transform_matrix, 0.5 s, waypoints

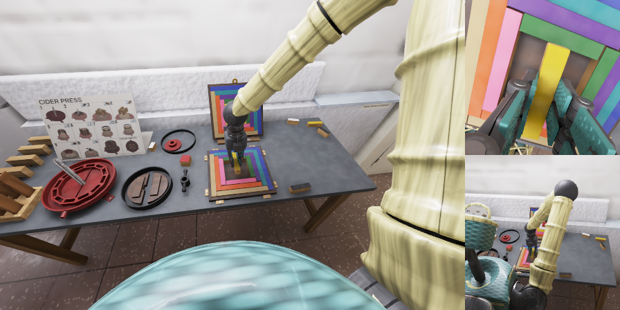R 600 -87 802, -3 -1 -100, 6 -100 1, 21. Base. Camera 129 -11 1347, 68 -9 -73, -13 -99 0
matrix: 0.998 0.058 -0.033 0.600 0.058 -0.998 -0.008 -0.087 -0.033 0.007 -0.999 0.802; gripper: 0.021
base: 0.000 0.000 0.000

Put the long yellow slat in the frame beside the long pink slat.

matrix: 0.999 -0.003 -0.032 0.596 -0.003 -1.000 0.002 -0.063 -0.032 -0.002 -0.999 0.789; gripper: 0.013
base: 0.000 0.000 -0.001
